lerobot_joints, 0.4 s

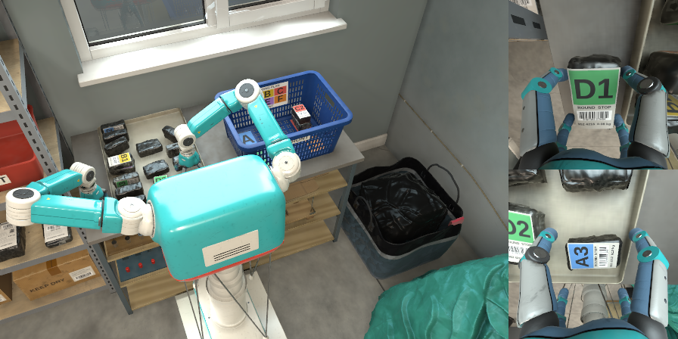R joints 115 25 -98 104 -73 64 49, 358 10 90, 1 0 -100, -70 -71 0, 125, tips 0 -69 123, 69 0 123, 0 69 123, -69 0 123. L joints 95 97 -108 126 -89 63 -1, 354 404 50, 1 1 -100, 69 -72 0, 96, tips 0 57 124, 52 0 124, 0 -53 124, -55 0 124. Torso joints 336. Base. Camera -848 212 1447, 62 -25 -75, -37 -93 0
{"right_j1.pos": 115.3, "right_j2.pos": 25.5, "right_j3.pos": -98.1, "right_j4.pos": 104.5, "right_j5.pos": -72.5, "right_j6.pos": 63.6, "right_j7.pos": 49.3, "right_grip.pos": 99, "right_thumb_x.pos": 0.0, "right_thumb_y.pos": -69.4, "right_thumb_z.pos": 123.2, "right_index_x.pos": 69.0, "right_index_y.pos": 0.0, "right_index_z.pos": 123.0, "right_middle_x.pos": 0.0, "right_middle_y.pos": 69.5, "right_middle_z.pos": 123.0, "right_ring_x.pos": -69.5, "right_ring_y.pos": 0.0, "right_ring_z.pos": 123.0, "left_j1.pos": 95.1, "left_j2.pos": 96.5, "left_j3.pos": -108.4, "left_j4.pos": 126.2, "left_j5.pos": -88.7, "left_j6.pos": 63.2, "left_j7.pos": -0.9, "left_grip.pos": 76, "left_thumb_x.pos": 0.0, "left_thumb_y.pos": 56.7, "left_thumb_z.pos": 124.1, "left_index_x.pos": 51.6, "left_index_y.pos": 0.0, "left_index_z.pos": 123.6, "left_middle_x.pos": 0.0, "left_middle_y.pos": -52.6, "left_middle_z.pos": 123.5, "left_ring_x.pos": -54.6, "left_ring_y.pos": 0.0, "left_ring_z.pos": 123.7, "t1.pos": 335.6, "forward.pos": 0.0, "left.pos": 0.0, "turn_left.pos": 0.0}

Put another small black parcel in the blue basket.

{"right_j1.pos": 110.8, "right_j2.pos": 21.6, "right_j3.pos": -102.0, "right_j4.pos": 103.8, "right_j5.pos": -78.6, "right_j6.pos": 59.4, "right_j7.pos": 49.2, "right_grip.pos": 99, "right_thumb_x.pos": 0.0, "right_thumb_y.pos": -68.7, "right_thumb_z.pos": 123.0, "right_index_x.pos": 68.8, "right_index_y.pos": 0.0, "right_index_z.pos": 122.9, "right_middle_x.pos": 0.0, "right_middle_y.pos": 68.8, "right_middle_z.pos": 122.8, "right_ring_x.pos": -68.8, "right_ring_y.pos": 0.0, "right_ring_z.pos": 122.9, "left_j1.pos": 95.1, "left_j2.pos": 94.8, "left_j3.pos": -112.5, "left_j4.pos": 125.6, "left_j5.pos": -91.4, "left_j6.pos": 59.2, "left_j7.pos": 0.0, "left_grip.pos": 64, "left_thumb_x.pos": 0.0, "left_thumb_y.pos": 46.1, "left_thumb_z.pos": 125.0, "left_index_x.pos": 33.6, "left_index_y.pos": 4.0, "left_index_z.pos": 122.6, "left_middle_x.pos": -3.0, "left_middle_y.pos": -33.1, "left_middle_z.pos": 122.5, "left_ring_x.pos": -31.7, "left_ring_y.pos": 4.0, "left_ring_z.pos": 122.6, "t1.pos": 336.0, "forward.pos": 0.0, "left.pos": 0.0, "turn_left.pos": 0.0}
